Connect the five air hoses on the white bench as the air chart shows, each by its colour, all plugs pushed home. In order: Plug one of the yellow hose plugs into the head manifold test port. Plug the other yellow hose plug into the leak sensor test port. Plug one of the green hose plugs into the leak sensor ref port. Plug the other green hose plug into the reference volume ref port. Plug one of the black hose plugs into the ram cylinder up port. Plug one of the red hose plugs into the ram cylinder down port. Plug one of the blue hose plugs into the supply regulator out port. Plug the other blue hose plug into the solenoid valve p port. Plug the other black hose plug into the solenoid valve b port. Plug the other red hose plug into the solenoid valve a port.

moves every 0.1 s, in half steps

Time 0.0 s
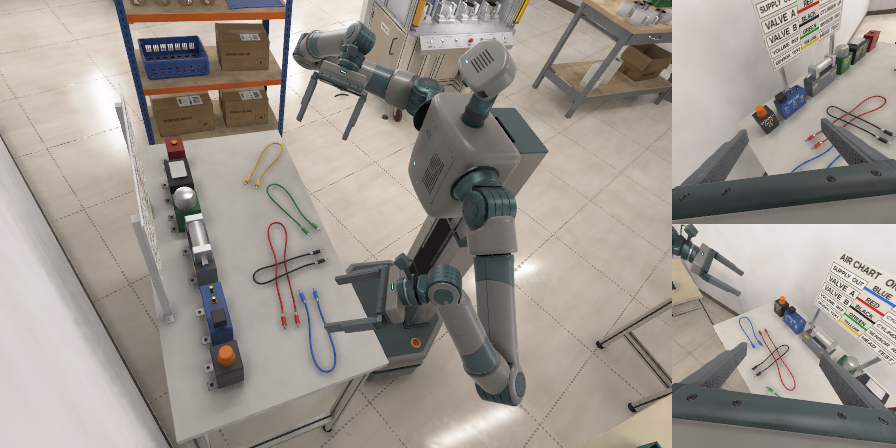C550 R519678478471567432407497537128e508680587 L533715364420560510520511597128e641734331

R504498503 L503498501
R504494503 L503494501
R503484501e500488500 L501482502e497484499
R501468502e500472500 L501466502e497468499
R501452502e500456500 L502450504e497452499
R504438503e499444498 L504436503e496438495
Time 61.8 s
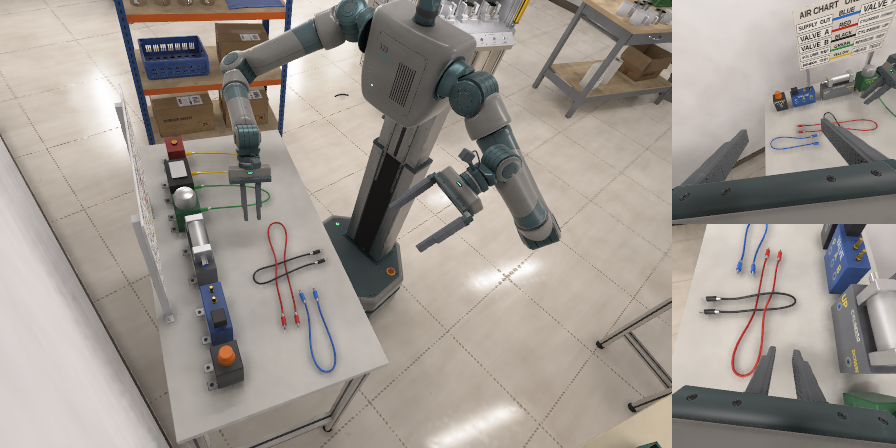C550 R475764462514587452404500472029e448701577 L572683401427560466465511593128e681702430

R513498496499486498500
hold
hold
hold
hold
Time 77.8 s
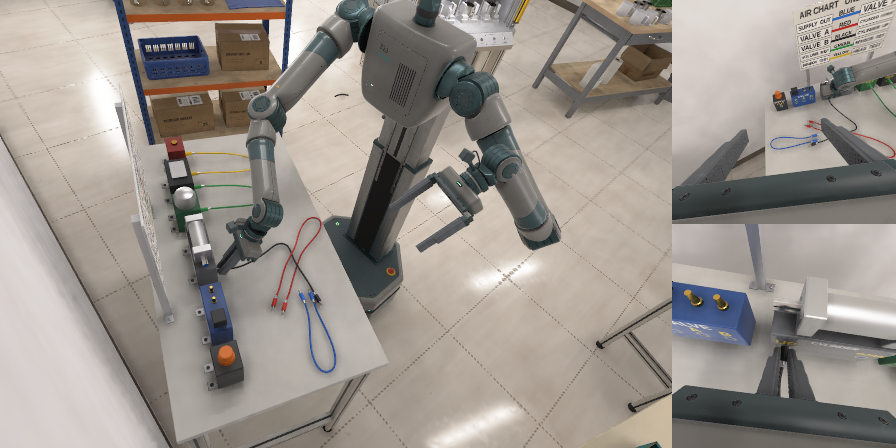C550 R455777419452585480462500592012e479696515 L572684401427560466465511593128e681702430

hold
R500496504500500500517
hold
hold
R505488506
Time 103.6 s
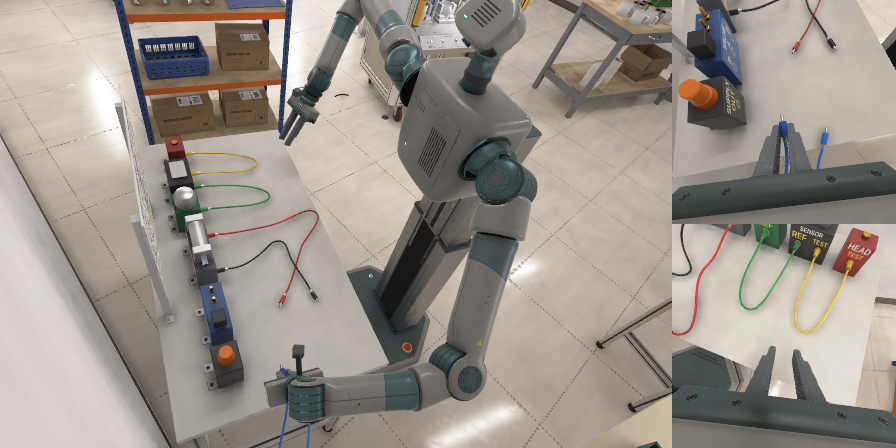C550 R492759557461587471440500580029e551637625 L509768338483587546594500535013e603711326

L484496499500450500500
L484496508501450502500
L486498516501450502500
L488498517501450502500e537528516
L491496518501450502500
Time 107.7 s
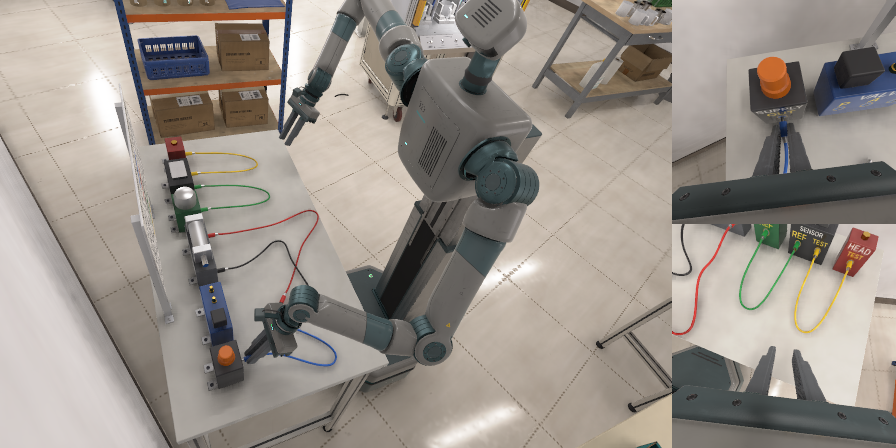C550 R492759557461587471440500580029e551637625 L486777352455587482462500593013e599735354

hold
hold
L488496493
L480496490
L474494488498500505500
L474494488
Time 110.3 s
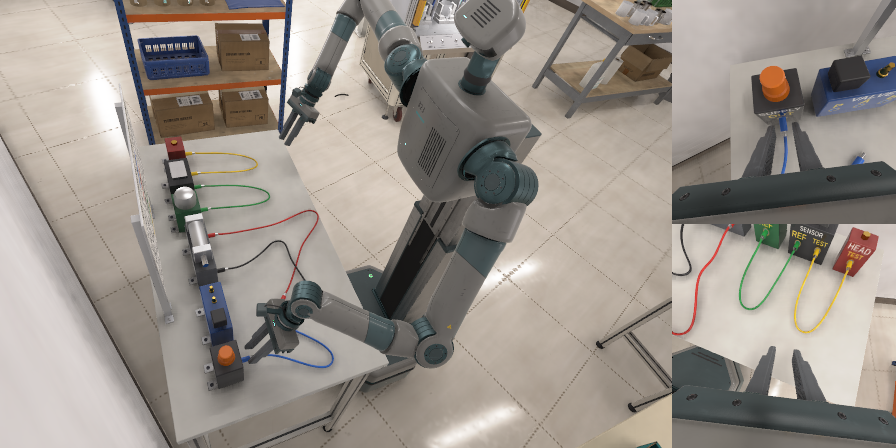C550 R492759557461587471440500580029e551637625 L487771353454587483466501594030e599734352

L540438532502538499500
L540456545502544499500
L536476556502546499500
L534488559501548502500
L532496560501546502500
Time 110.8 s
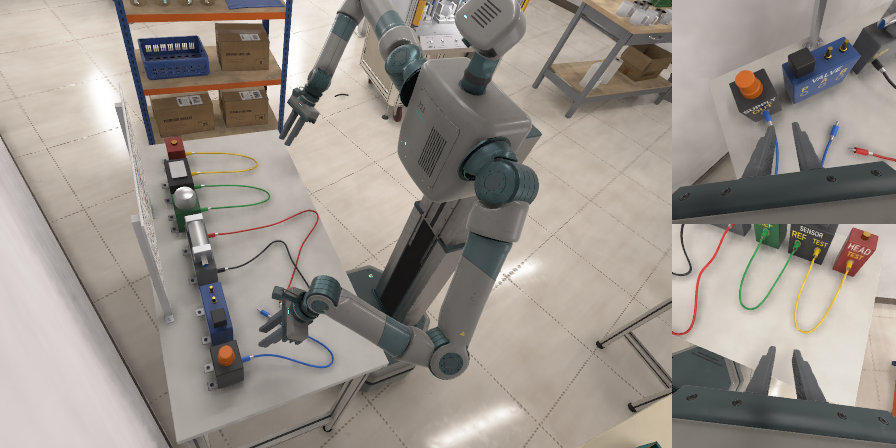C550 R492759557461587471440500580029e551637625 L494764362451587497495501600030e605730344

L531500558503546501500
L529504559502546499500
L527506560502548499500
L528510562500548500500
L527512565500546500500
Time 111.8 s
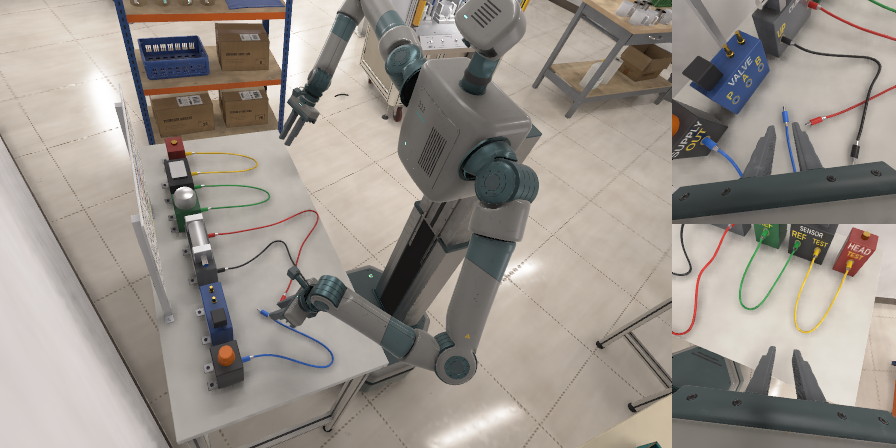C550 R492759557461587471440500580029e551637625 L501770385457587524548500588030e609727340

hold
hold
L502500499
hold
hold
L489514505
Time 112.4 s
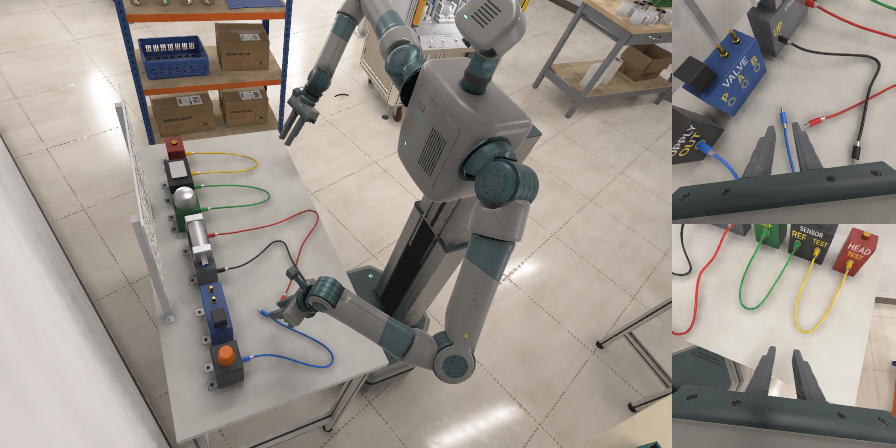C550 R492759557461587471440500580029e551637625 L500772386457587525549500587030e608728341

L478530513
L465554519
L461570521
L469562518
L483544511
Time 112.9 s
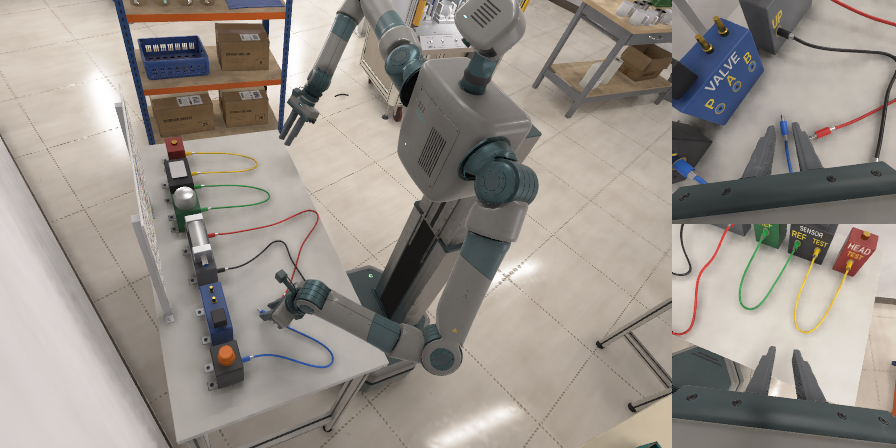C550 R492759557461587471440500580029e551637625 L493783390457587525550499587030e603732347

L493524504
L501514502498498501482
L502512499
L502514499
L502514499500500500500
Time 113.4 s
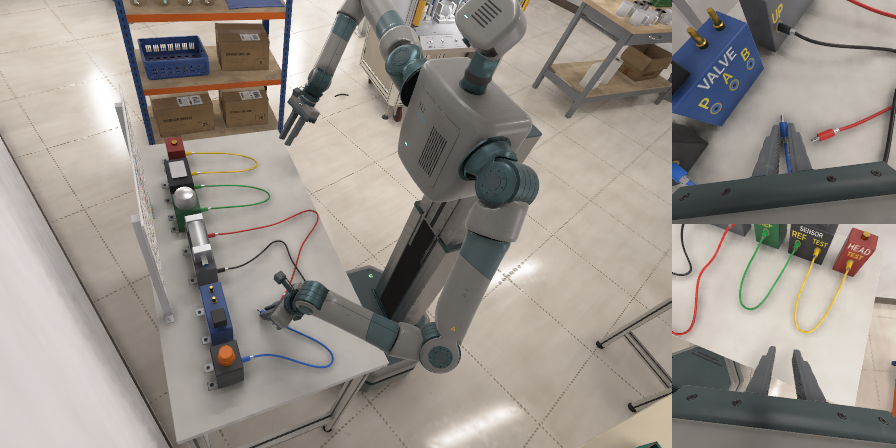C550 R492759557461587471440500580029e551637625 L492786390457587524549500587014e603733349

hold
hold
hold
hold
L504486498500500500493e499502503
L504466498500498500493
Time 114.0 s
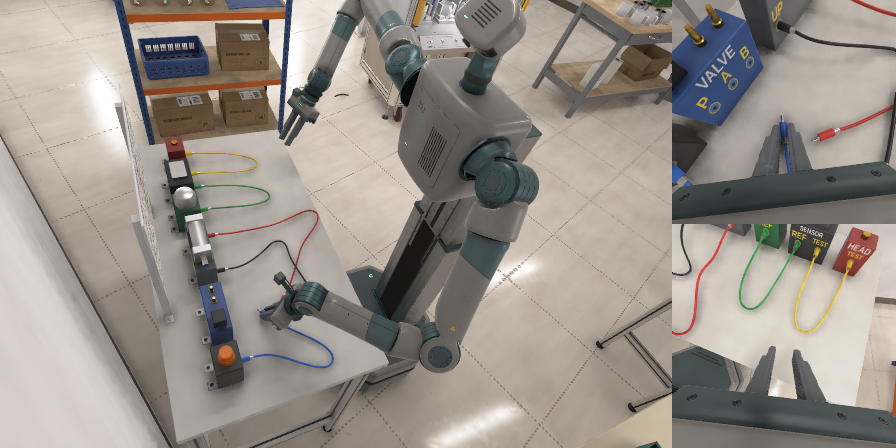C550 R492759557461587471440500580029e551638625 L492786390457587524549500587013e603733349

L502450499500486500493
L503446496500470500500
L502452495500460500500
L501460493500454500500
L498464492500454500500
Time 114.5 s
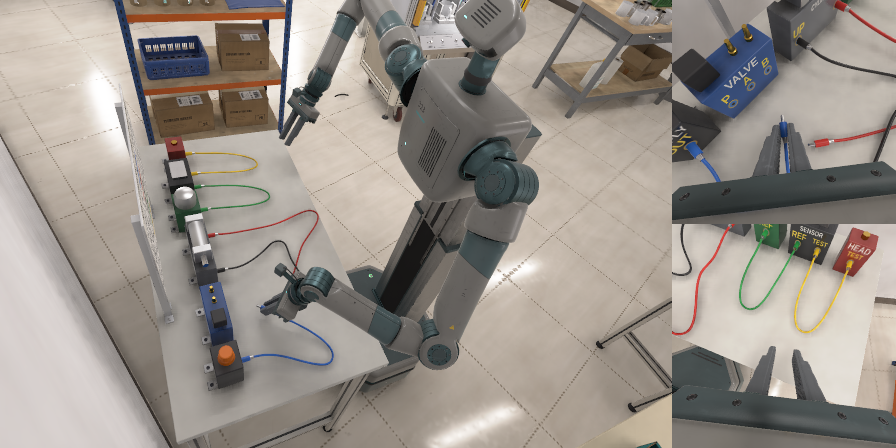C550 R492759557461587471440500580029e551637625 L492777389453587514529500596013e603735352

L497468490500452500500
L497474486500452500500
L496478482500452500500
L494482478498452501500
L491488478498452501500e478514537
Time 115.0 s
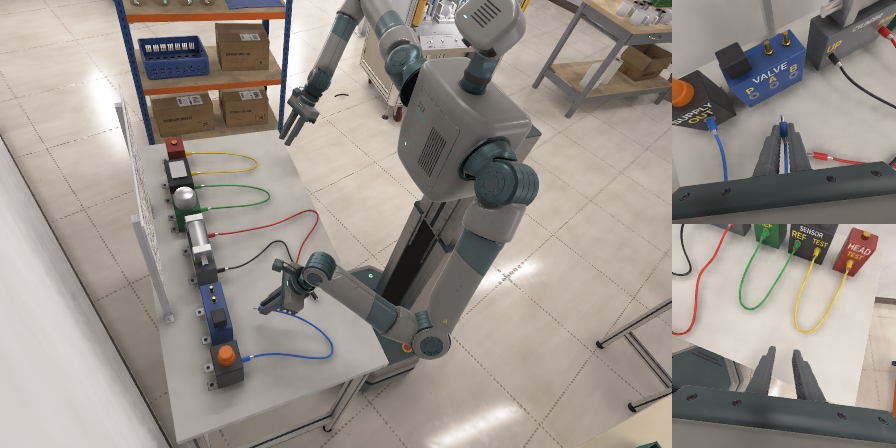C550 R492759557461587471440500580029e551637625 L491773387451587500499500600013e601739360

L488494475498452501500e467488496
L487500473500454500500e455460453
L483506470500456500500e447442432
L483514470500462500500e447442437
L481522474500472500500e458458460
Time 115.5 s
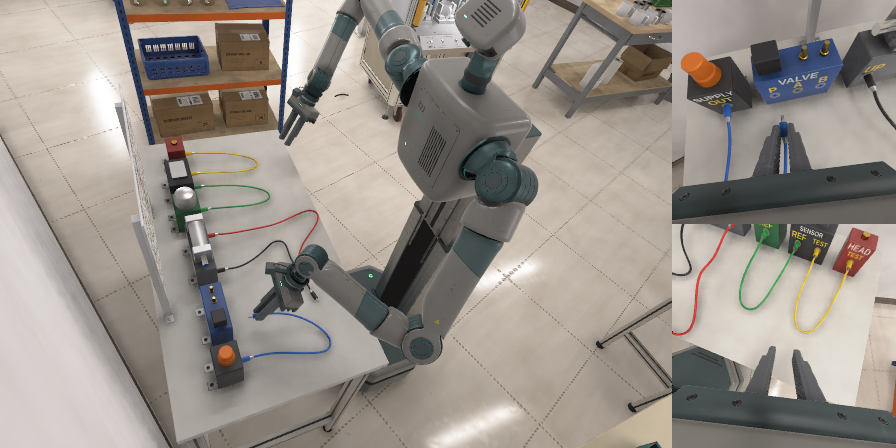C550 R492759557461587471440500580029e551637625 L488773382453587484468501595013e593733354

L479526479
L484522486
hold
hold
hold
hold
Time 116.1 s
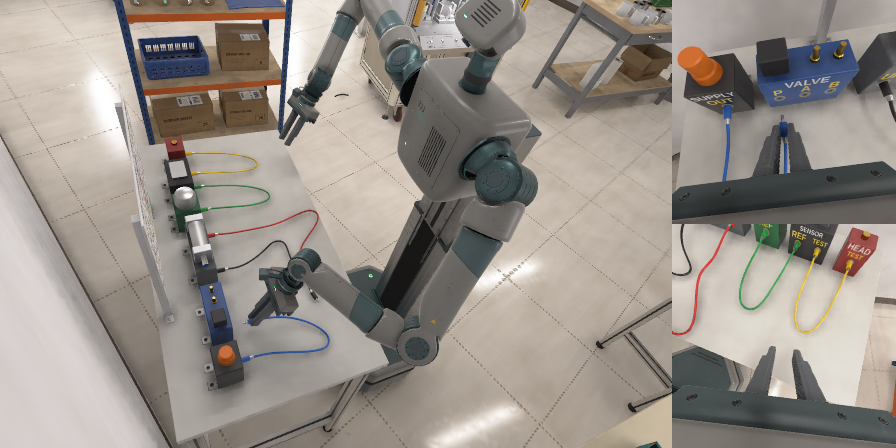C550 R492759557461587471440500580029e551637625 L485777379454587481462500593013e589730351

L488498493
L473498486
L463498483
L463498483
L469498486501500502500
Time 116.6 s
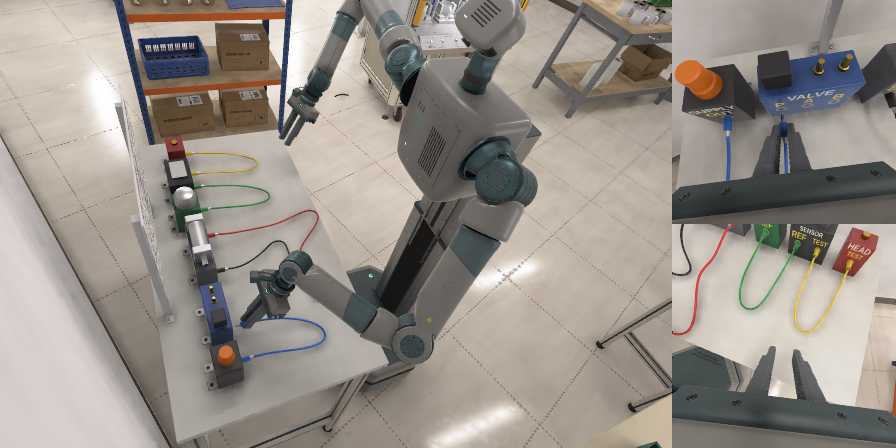C550 R492759557461587471440500580029e551637625 L479777376454587481462501592013e586729352

L477496489
L482496491
L488496493
hold
hold
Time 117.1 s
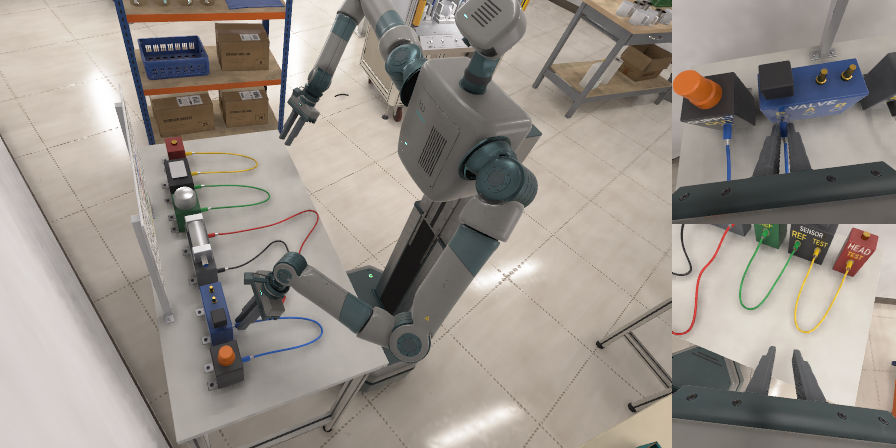C550 R492759557461587471440500580029e551637625 L476777375454587481462500593013e583728352

L496496495
hold
hold
L488496493500500504500
L479496488
L473494486498500505500
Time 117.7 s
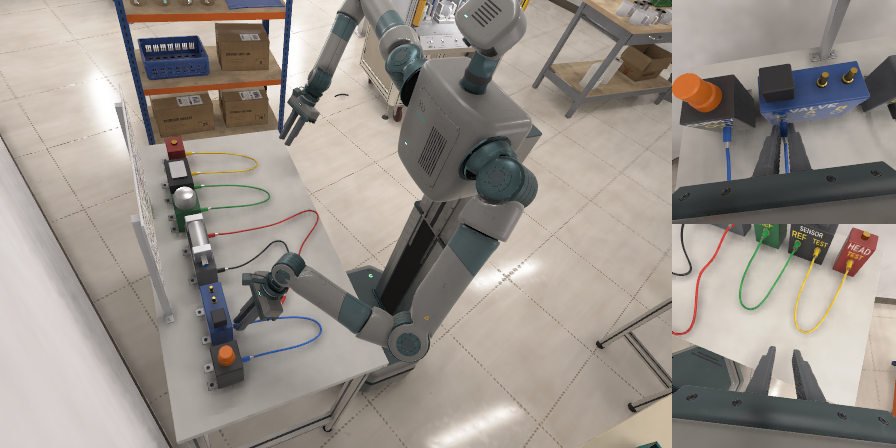C550 R492759557461587471440500580029e551637625 L475777375454587481462500593013e583728352

L473494486
hold
L479494488
hold
hold
L492496493498500505500
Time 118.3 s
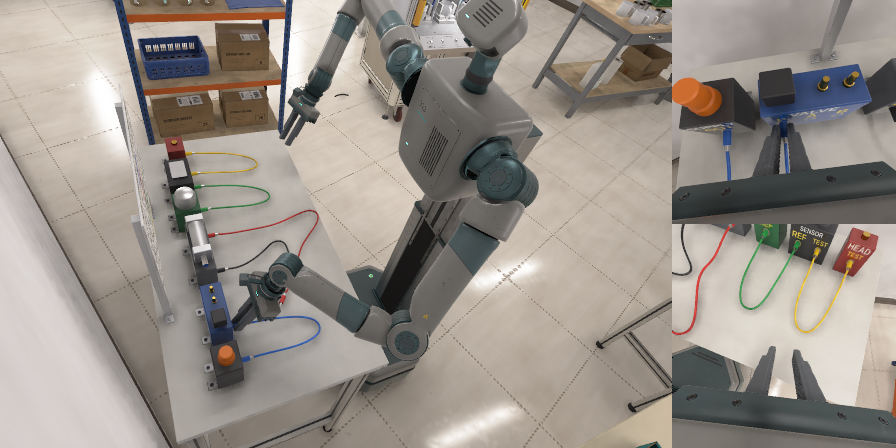C550 R493759557461587471440500580029e551638625 L474777374455587481462500593013e581727353

L499498498499500503500
L504498500
L507498501
hold
L507498501501500502500
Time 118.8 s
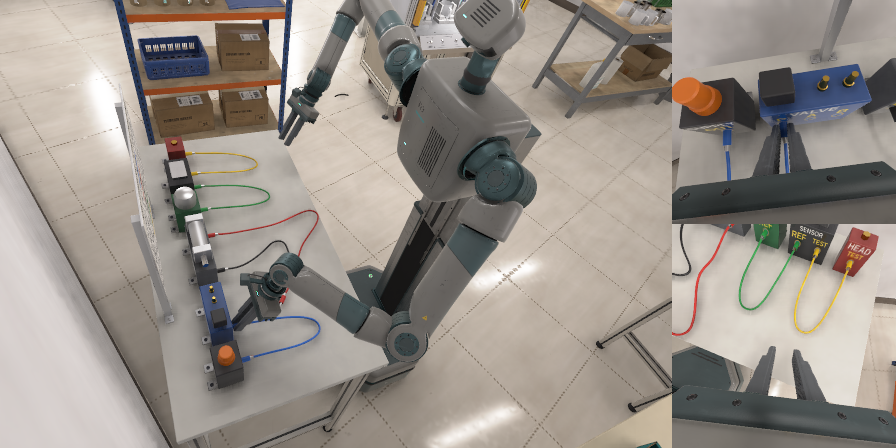C550 R492759557461587471440500580029e551637625 L474777374454587481462500593013e582728352

hold
hold
hold
Re505508502
Re511512504
Re515520504
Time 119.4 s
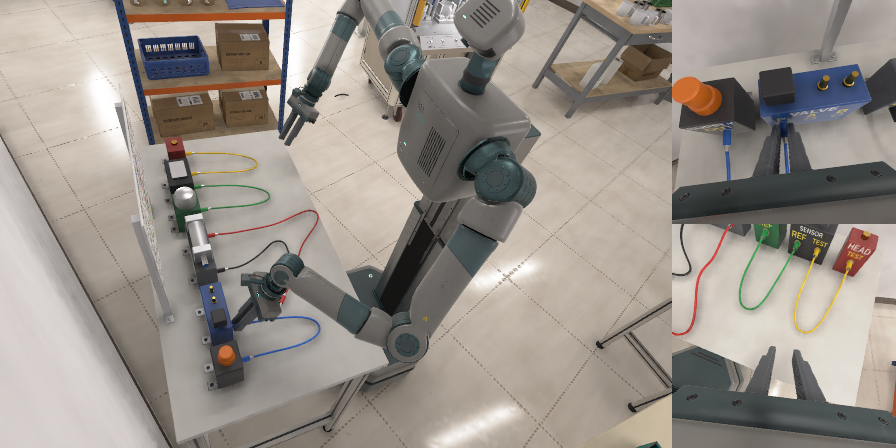C550 R492759557461587471440500580029e552638625 L474777374454587481462500593013e582728352

Re518522505
Re521524506
Re521524506
Re521524506
Re521524506
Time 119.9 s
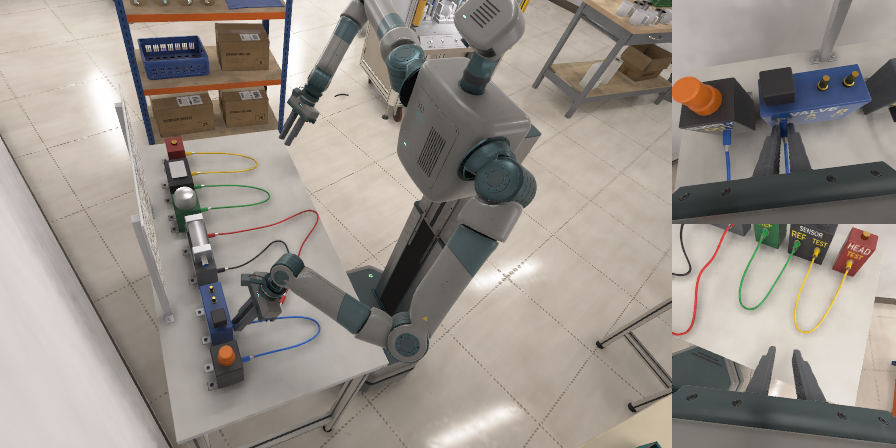C550 R492759557461587471440500580029e557642627 L474777374453587481462500593013e582728352

Re522528505
Re526528507
Re526528507
Re527530505 Le497500499
Re529532504
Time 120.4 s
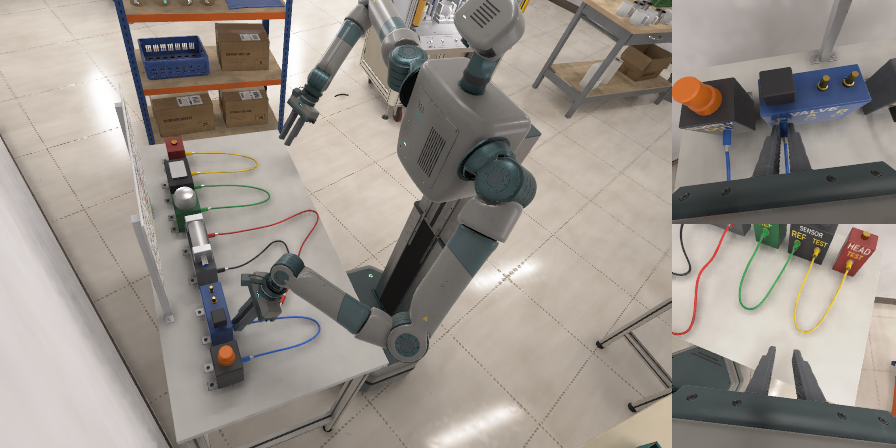C550 R492759557461587471440500580029e563647628 L474777374453586481462500593013e582728352

Re533536504
Re530536503
Re531542500
Re533544499
Re537550498
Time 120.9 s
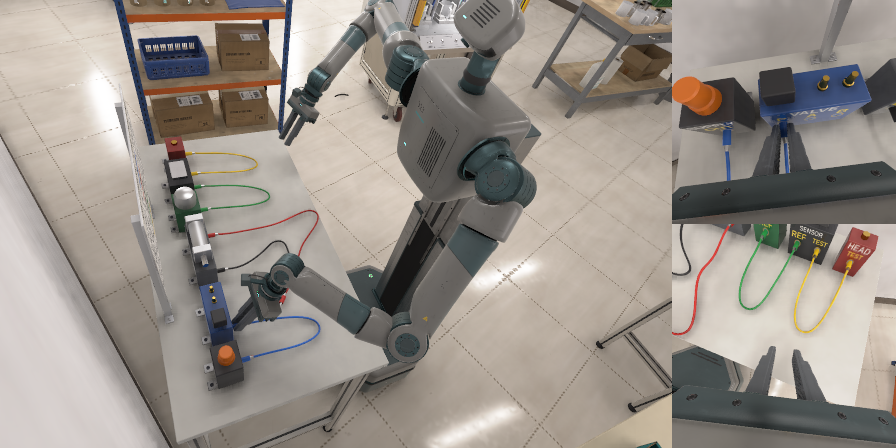C550 R492759557461587471440500580029e570655628 L474777374453586481462500593013e582728352

Re538552497
Re539556494
Re540560491
Re543568488
Re544572485
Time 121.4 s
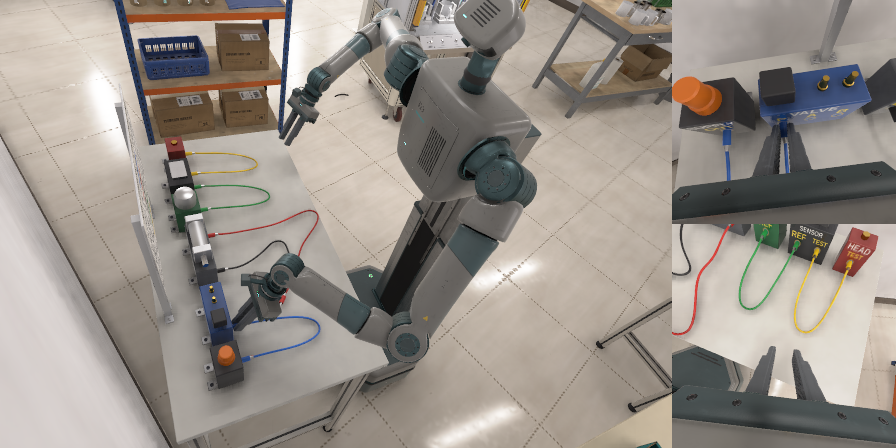C550 R492759557461587471440500580029e579667627 L474777374453586481462500593013e582728352

Re545574482
Re542578477
Re542582473
Re534572474
hold
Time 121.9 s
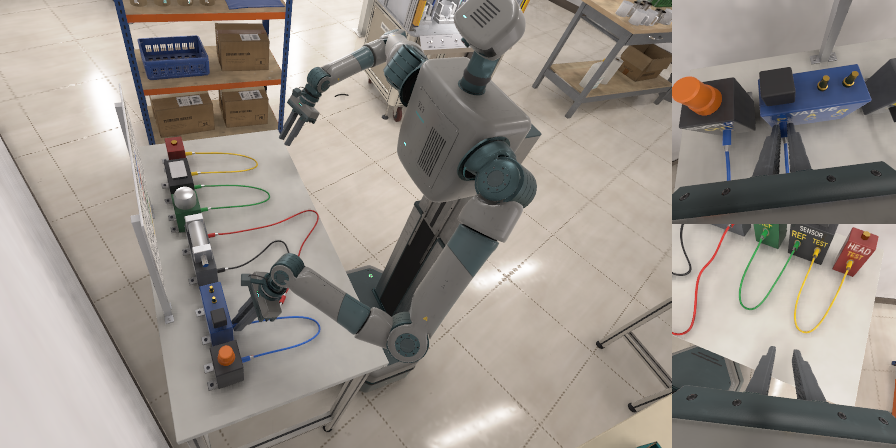C550 R492759557461587471440500580029e589682623 L474777374453586481462500593013e582728352

hold
hold
hold
L504498498500500500500
hold
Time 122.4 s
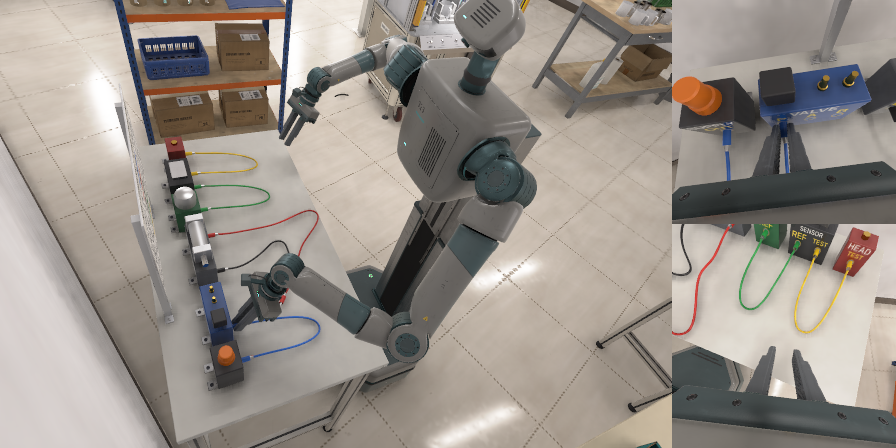C550 R492759557461587471440500580029e590685622 L474777374453586481462500593013e582728352

hold
hold
L502498499
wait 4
Re492488506
Re478464515
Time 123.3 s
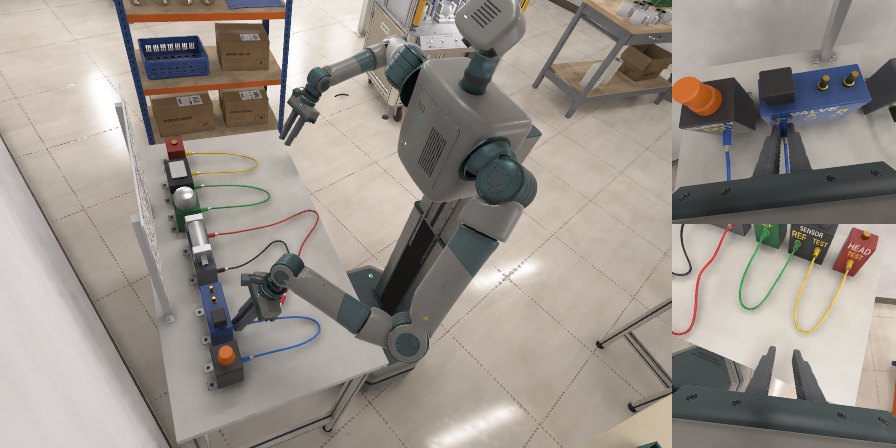C550 R492759557461587471440500580029e589684622 L474777374453587481462500593013e582728352

Re467440523
Re457426526
Re452422524
Re452428519
Re452434515
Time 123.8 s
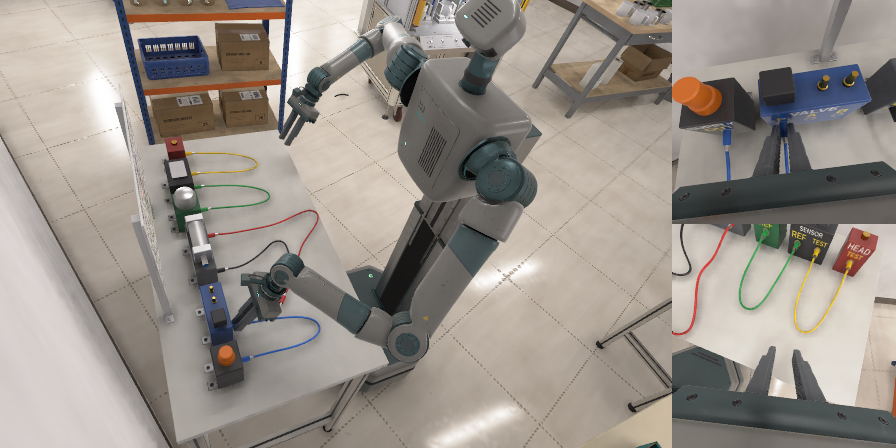C550 R492759557461587471440500580029e582671626 L474777374454587481462500593013e582728352

Re453434514
Re451440509
Re455442509
Re456446506
Re454450502
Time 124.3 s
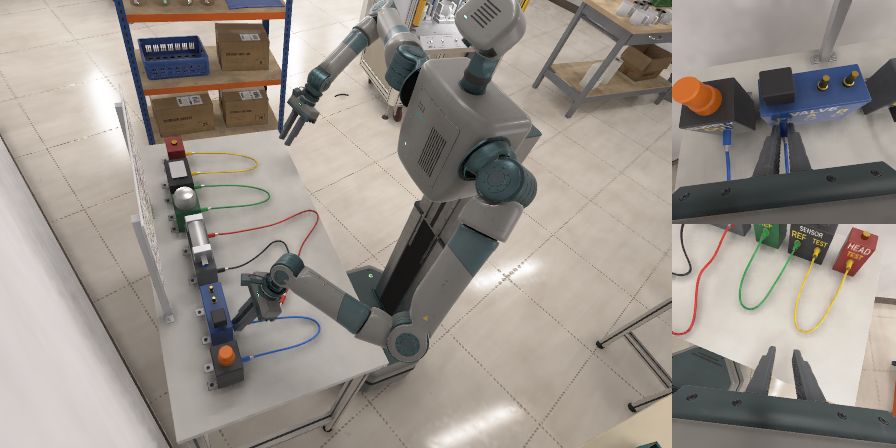C550 R492759557461587471440500580029e573659628 L474777374454587481462500593013e582728352

Re455456500
Re457458499
Re462462499
Re462462499
Re463468498
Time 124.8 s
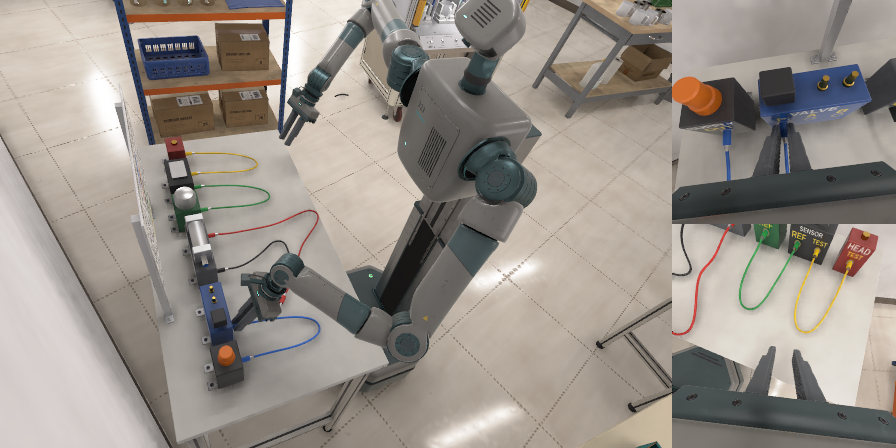C550 R492759557461587471440500580029e565650628 L474777374454587481462500593013e582728352

Re464468495 Le500500500
Re466470494
Re468474493
Re471476494
Re472480494
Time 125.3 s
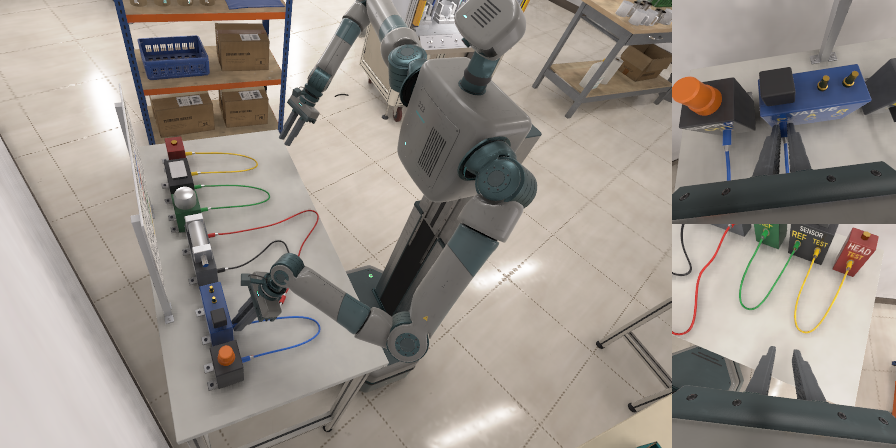C550 R492759557461587471440500580029e559644627 L474777374454587481462500593013e582728352

Re473476495
Re472478494
Re471482492
Re474484493
Re474482493
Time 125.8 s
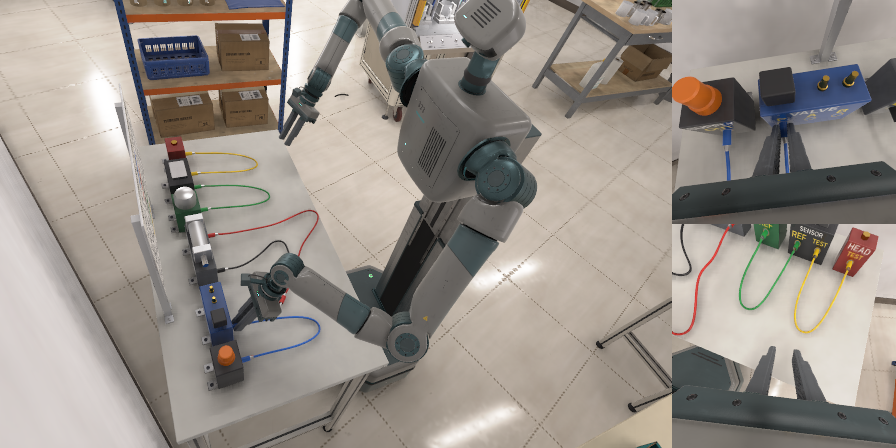C550 R492759557461587471440500580029e554640626 L474777374454587481462500593013e582728352

Re474482493
Re476486492 L502498499501500502517
R502498486500498500500
R501500462500492500500
R501502426500486500500 L510486502500500500500
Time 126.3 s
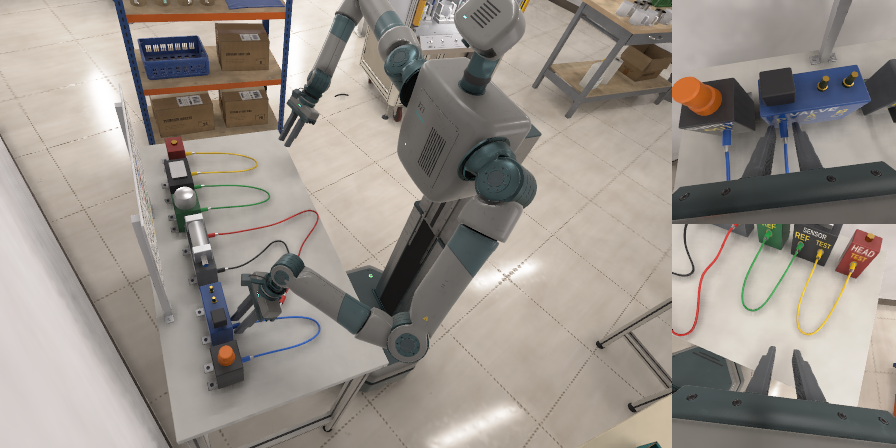C550 R492759556462587470439500579029e550638624 L473777374453586481462499593030e582728352

R498502392500476500500 L521466506499500498500
R497504368500470500500 L539442507
R498504354501464502500 L558420505499502498500
R498504350501460502500 L582422491500506500500
R497504348500458500500 L603440470502506499500
